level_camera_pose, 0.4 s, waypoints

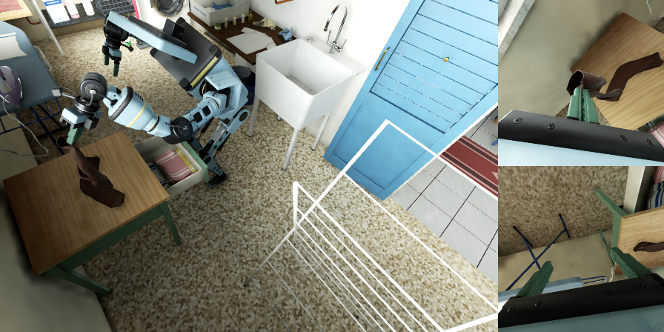R -674 844 1214, -32 91 -26, 63 0 -78, 110. L -527 670 551, -49 77 -41, 18 55 82, 2. Base. Camera 1806, 8 81 59, 100 -10 0
R332711554468591474563500422110 L368668388451577459518555582002 B500500500

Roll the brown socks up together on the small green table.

L369668384451577459493543590003
